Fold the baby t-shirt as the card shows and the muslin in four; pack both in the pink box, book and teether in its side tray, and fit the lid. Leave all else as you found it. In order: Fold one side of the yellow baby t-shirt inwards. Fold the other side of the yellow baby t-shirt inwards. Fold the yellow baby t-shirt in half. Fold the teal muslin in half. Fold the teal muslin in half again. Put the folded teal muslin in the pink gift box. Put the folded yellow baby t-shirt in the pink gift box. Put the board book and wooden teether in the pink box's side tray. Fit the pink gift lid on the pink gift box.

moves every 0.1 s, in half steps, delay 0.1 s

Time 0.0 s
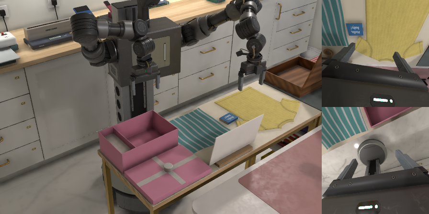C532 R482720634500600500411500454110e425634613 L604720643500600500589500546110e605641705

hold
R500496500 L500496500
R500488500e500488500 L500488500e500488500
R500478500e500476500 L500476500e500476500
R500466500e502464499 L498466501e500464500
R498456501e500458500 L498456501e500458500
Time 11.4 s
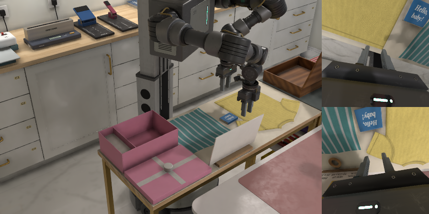C532 R596741616500600500573500569036e567641573 L579741673500600500427500431034e628637683

R503536500502516499500 L482538494500516500500e493556492
R501522502500510500500 L490522498500510500500e493530495
hold
L500502500
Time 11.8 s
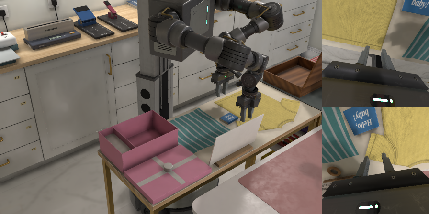C532 R597748616500600500580500560036e568647573 L575748672500600501420500440034e627649682

hold
hold
R499506498 L498506501
R496514498 L497514503
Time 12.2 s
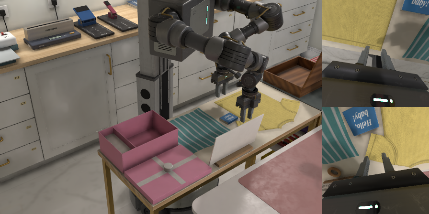C532 R597748617500600500580500559036e568648574 L575748672500600500420500441034e627649682

R496524498 L497524503
R494528500 L496528501499500498500e500540503
R496530501499500498500 L494530502e505552509
R496528501 L496530501e502548509
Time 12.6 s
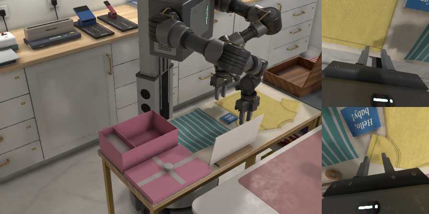C532 R596753616500600500580500559036e567651574 L574753672500600500420500441034e627654682

R496524501 L496526501
R496520498 L496520501
hold
hold
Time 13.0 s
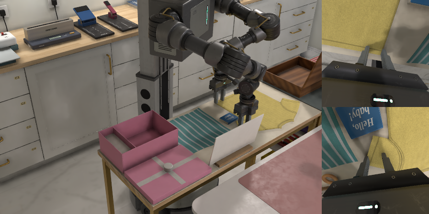C532 R595758616500600500580500560036e567655574 L574758673500600500420500441034e627661683

L500500500
R501500502
hold
hold
R500502500 L500502500
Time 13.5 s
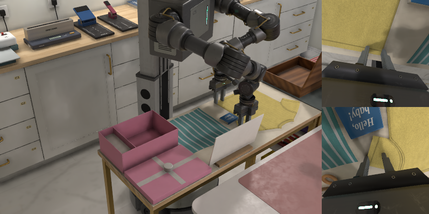C532 R595758616500600500580500559036e567655574 L574758673500600500420500441034e627662683

R500504500 L500504500
R500506500 L500506500
R500506500 L500506500
R500506500 L500506500
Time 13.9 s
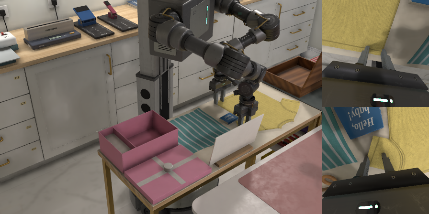C532 R595759616500600500580500559036e567656574 L574759673500600500420500441034e626662683

R500506500
hold
L500504500
hold
R500504500
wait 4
R501504502502500499497 L501504502498500501497
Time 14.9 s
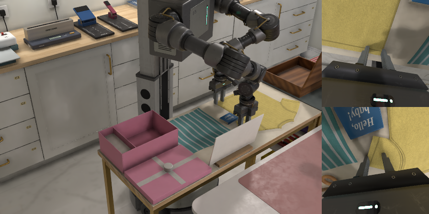C532 R595759616500600499580500559036e567656574 L574759673501600500420501441034e626662683

R503504503 L503504503
R504506505500500500497 L504504505
R507504505 L505504503500500500497
R507504505500500500497 L507504505
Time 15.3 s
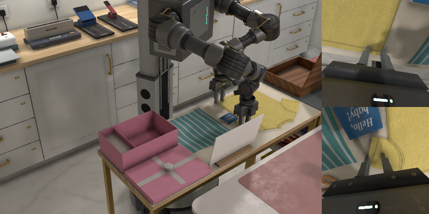C532 R596759617500600499580500559032e568656574 L574759673501600499419500441028e627662683

R507504505 L507504505501500502497
R507504505502500499497 L507504505
R507506505 L507506505500498500497
R507506505500500500497 L507504505
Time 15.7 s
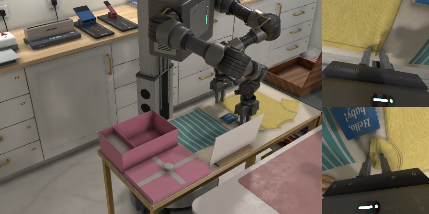C532 R597759617500600500580500559026e568656575 L575759674500600500419500441022e628662684

R507504505 L507504505500500500497
R507504505500500500497 L507504505
L505504503500500500497
R501506502502500499497
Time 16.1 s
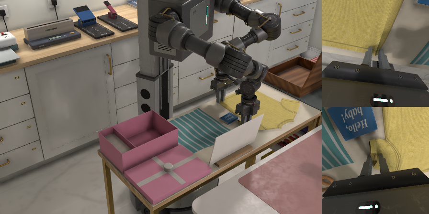C532 R598759618500600499580500559020e569656576 L576759674500600500420500441016e629662685

L501506502500500500497
R500504500500500500497
L500504500500500500497
R500504500501500502497
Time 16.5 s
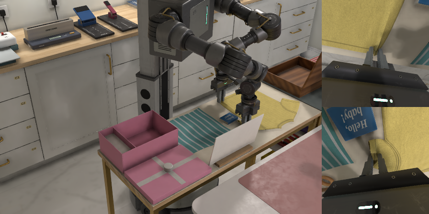C532 R598759618501600499580500559015e569656576 L576759675501600500420500440011e629662685

L500504500500500500497
R500504500500500500497
L500504500500500500497
R500504500500500500497
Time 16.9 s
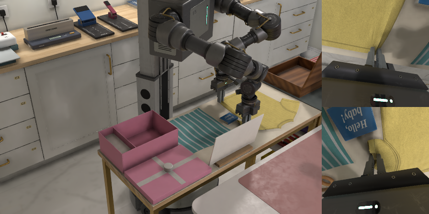C532 R598759618500600500580500559009e569656576 L576759675501600500420501441004e629662685

hold
hold
hold
L500504500500500503508
hold
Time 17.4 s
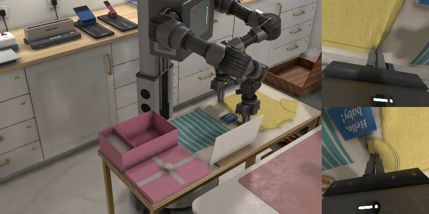C532 R598759618500600500581500559005e569656576 L576759675501600500419500441004e629662685

hold
hold
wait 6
R500500500 L500502500498500501490
R501494502 L503500500497500503500
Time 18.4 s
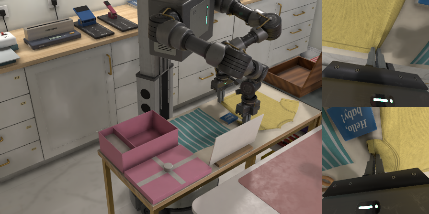C532 R598759618500600500581500559005e569656576 L576759675500600500420500441005e629662685

R505486503 L503496500497500505500
R508478506 L503494503495500507500
R511472509498500501500 L503490503494500508500
R513468512 L504488505492500509500
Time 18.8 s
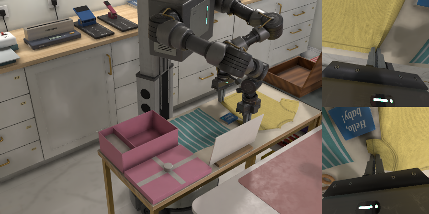C532 R599756619500600500581500559005e570654576 L576758675497600497420496441004e632662688

R519466516498500501500 L507486505492500512500
R526464518497500503500 L507486505490500513500
R529466522498500504500 L508484506489500515500
R535466525 L508484509489500515500
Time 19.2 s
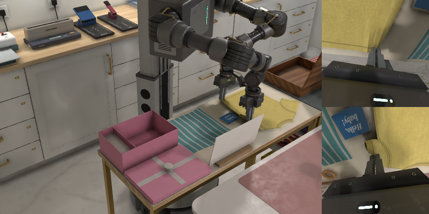C532 R602750621499600499581502559005e573650580 L577755675489599492420487441004e639662696

R535472528500500503500 L511486509490500513500
R539476530498500501500 L509488508490500513500
R540482531497500503500 L511490509490500513500
R543486532 L511492509489500515500
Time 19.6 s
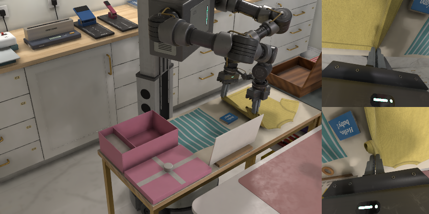C532 R610744627497600498580504559005e578646587 L579752677480597485422475443004e647663708

R541492533 L511494509489500515500
R541498533498500501500 L512496508489500515500
R540504531 L512498508490500513500
R539510530498500501500 L511500509490500513500
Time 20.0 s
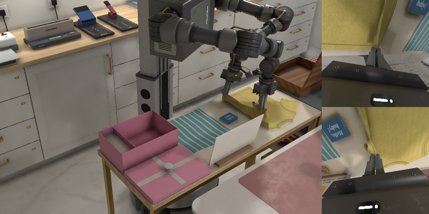C532 R618742633496600497580506559005e584645596 L582751679471593478425463445003e653666723

R538516528498498501500 L511502509490500513500
R536520527497500503500 L509504508489498515500
R532524522 L508506506489498515500
R527528522498500501500 L508508506489500515500
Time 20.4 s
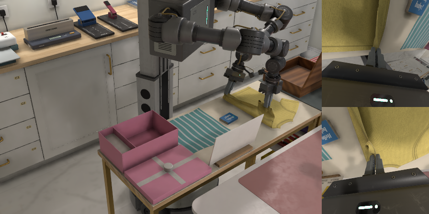C532 R626745639494600495580508559005e589648607 L584751680462588472429453447003e655670738

R521528516 L507508505489500512500
R518528511498500501500 L505508503491500511500
R512526508 L503508503494500508500
R509522508 L501508502495500507500
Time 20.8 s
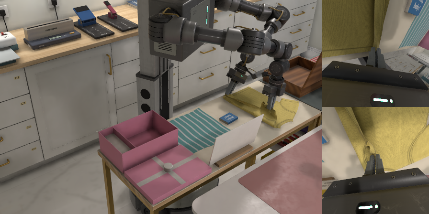C532 R631750642493600495580509559005e591653616 L585753681455582466434443451003e655674749

R505516503 L500506500495500507500
R503514503 L500504500497500505500
L500502500497500503500
hold
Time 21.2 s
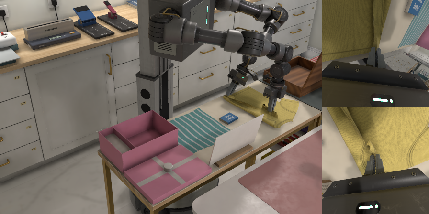C532 R632754644492600494580510559005e592656619 L586754682451579464436439453003e654676754

R500500500498500501500
hold
hold
hold
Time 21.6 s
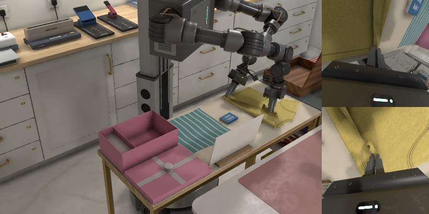C532 R632755644492599494580510559005e592656621 L586754682451579463437439453003e654677754

hold
R499498498500500500532 L500500500500500500529
hold
hold
R500500500
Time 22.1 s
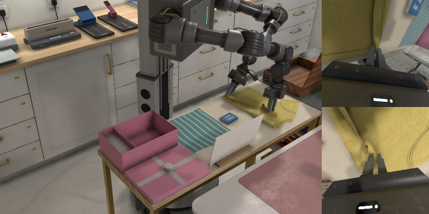C532 R632754644492599494580510559020e592656620 L586754682451579463437439453014e654677754

hold
hold
R501500502502500499500 L503498503
R507500505 L509496508502500499500
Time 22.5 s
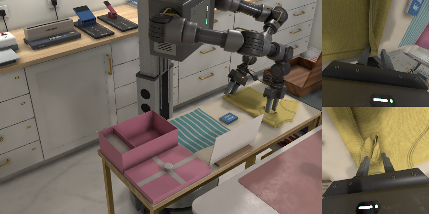C532 R632754644492599494580510559037e592656620 L586754682451579463437439453032e654677754

R512500508503500497500 L516490513503500497500
R517498514503500495500 L523486517503500497500e508472512
R520496517506500492500 L525484520505502496500
R521496519506500492500 L524482519506502492500
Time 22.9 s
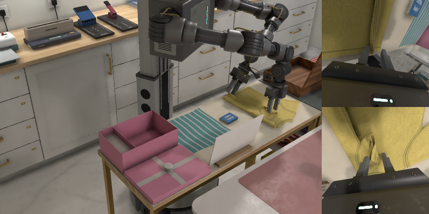C532 R635754646494600496580507559037e592656621 L590752684452580464436440452032e655673756

R519494513506500492500 L520480517508502488500
R515494511505500493500 L519480513508504485500
R511490507503502495500 L516480510511504485500
R508486503502504499500 L516480507511504485500
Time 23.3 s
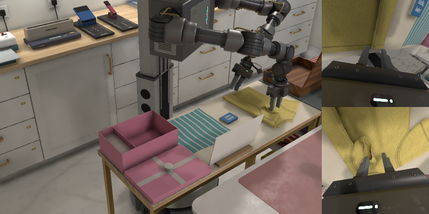C532 R639753648499600500581501559037e592656621 L594748688458586470430449451032e657666756

R510480499 L515478505511504485500
R510474499500504500500 L515478505510504484500
R509470498500504500500e501474502 L514480504510502484500
R509466495500504500500 L514480501510502484500
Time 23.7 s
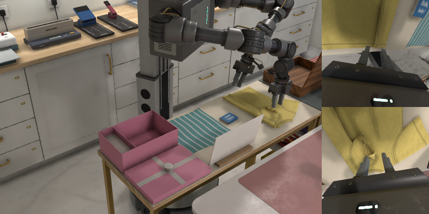C532 R641749648500600500582500557037e592654621 L597744689467592477424460449032e658659748

R509464495500504500500 L511480498510504487500
R508466493500504500500 L509482498508504488500
R505470493500504500500 L507488496507502489500
R503476495 L505490496505500490500
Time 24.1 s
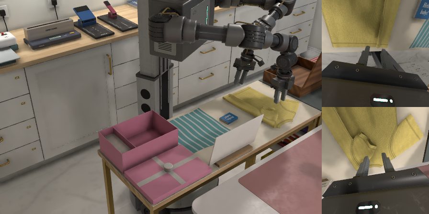C532 R642742647500600500584500555037e593649621 L599741689476596483419470449032e658651740

R503484497
L500496500
L500498500502502499500
hold
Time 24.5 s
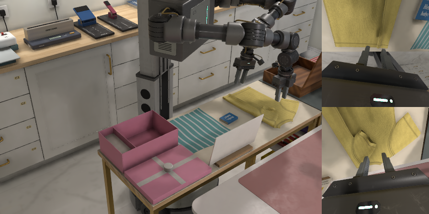C532 R643739647500600500584500554037e593646620 L600739688479597484419474448032e658649735

hold
B500500501
B500500510
B500500526
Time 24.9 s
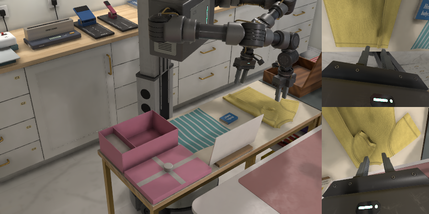C532 R643739647500600500584500554037e593646620 L600739688480597485418475448032e658648734

B500500544
R501500507 B500500557
L500500506498498501500 B500500564
B500500564
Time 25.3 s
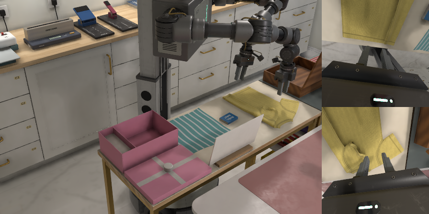C532 R650739665500600500576500565037e602647630 L601739700482597482426475438032e653648750

L498500501 B500500558
B500500545
B500500529
R500500494 L500500494 B500500512
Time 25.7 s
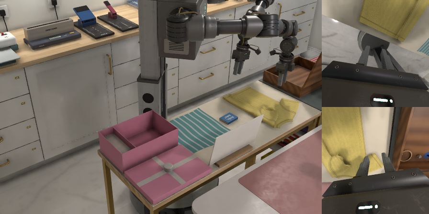C532 R654739687500600500565501576037e614647646 L601739714484597479437474427032e644649774

hold
R500500494
hold
hold
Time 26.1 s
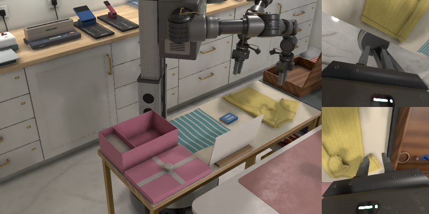C532 R655739687500600500564500577037e615647647 L601740714485597479438474426032e642649776

hold
hold
hold
R505500490500502500500 L507500496502502499500
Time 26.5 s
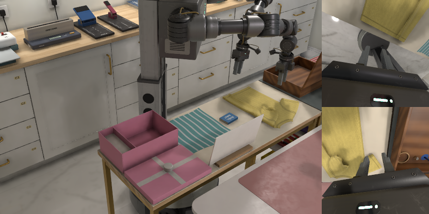C532 R655739687500600500564500577037e615647647 L601740714485597479438474426032e642649776

R511500482500506500500 L515500493505504496500
R519504473500508500500 L524502488506508495500
R524506466500510500500 L530504485509512492500
R526510462500514500500 L534506484511514491500
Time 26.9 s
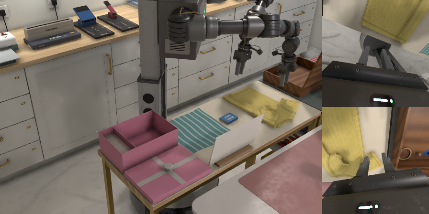C532 R657740683500600500567500574037e615647646 L604740712486598482435478428032e643647773

R525512465500514500500 L534508484511514491500
R524516469500514500500 L532512485511512491500
R521518472500514500500 L529514488511512491500
R519520476502514499500 L529516491511514491500
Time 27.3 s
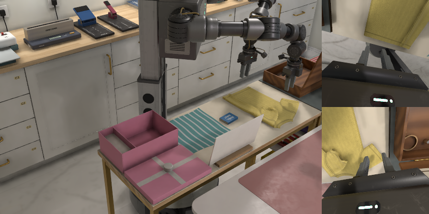C532 R662743676499600500574500567037e615650645 L611742709491599491427488433032e643646764

R516522479502512499500 L526520491511514491500
R513530484499510498500 L522530492509510489500
R511534488499506498500 L518538493506508492500
R509530492500504500500 L516536497505506493500
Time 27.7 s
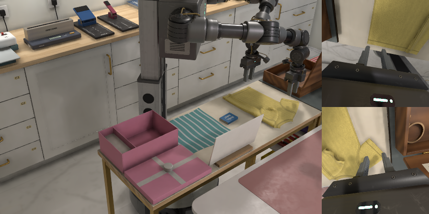C532 R665748672500600500579500561037e615654645 L616747707497600498421497439032e643647756

R506522495500504500500 L510530499503504495500
R503512497 L504518499
hold
R500500500
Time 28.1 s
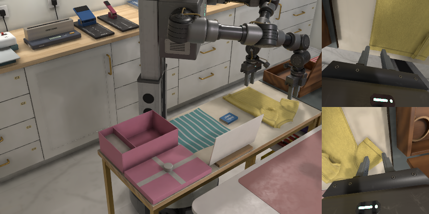C532 R666752671500600500580500560037e614659648 L618752707500600500419500441032e642651753

hold
hold
R500508500 L500506500
R499514498 L502514499
R499522498 L500522500
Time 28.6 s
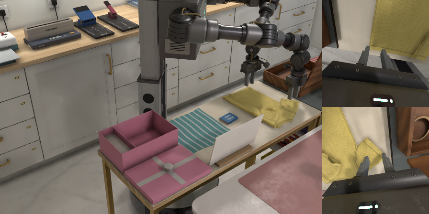C532 R666752671500600500580500560037e614659649 L618752707500600500420500441032e642651753

R502524499 L500524500
R502524499 L503522500e498512494
R502518499 L503518500
R500510500 L500510500
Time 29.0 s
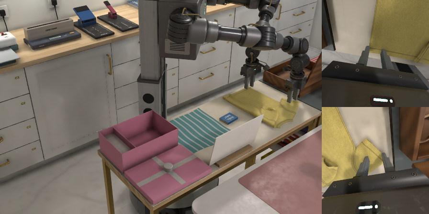C532 R666757671500600500580500560037e613663651 L618757707500600500420500441032e642655752

hold
R500500500
L500500500
hold
R500502500 L500502500
R500504500
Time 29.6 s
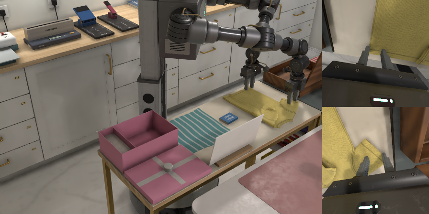C532 R666758671500600500580500560037e612664652 L618758707500600500419500441032e642655752

R500506500 L500504500
R500506500 L500506500
L500506500
L500506500
